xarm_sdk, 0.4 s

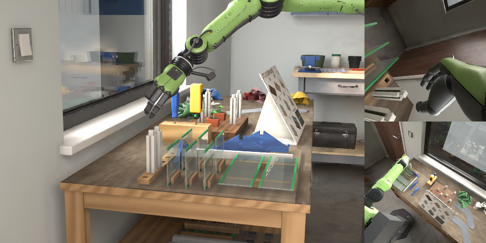R 344 -817 205, -5 -58 -82, 100 -9 0, 34, tips 15 23 124, 24 71 126, 6 71 125, -10 40 66. Base. Camera 1718 -487 451, -97 -17 -19, -18 98 0
arm.set_servo_cartesian([344.0, -817.3, 205.4, 180.0, 35.3, 85.0])
arm.set_gripper_position(297)
arm.move_thumb(14.9, 22.5, 124.4)
arm.move_index(24.1, 71.3, 125.8)
arm.move_middle(6.4, 70.9, 125.0)
arm.move_ring(-9.8, 40.0, 66.1)
base.move(0.0, 0.0, 0.0)

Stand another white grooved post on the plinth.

arm.set_servo_cartesian([345.6, -819.7, 160.9, 179.9, 35.0, 85.2])
arm.move_thumb(15.0, 23.1, 124.4)
arm.move_index(24.0, 71.3, 125.8)
arm.move_middle(6.4, 70.1, 124.9)
arm.move_ring(-9.8, 40.0, 65.4)
base.move(0.1, 0.0, 0.0)
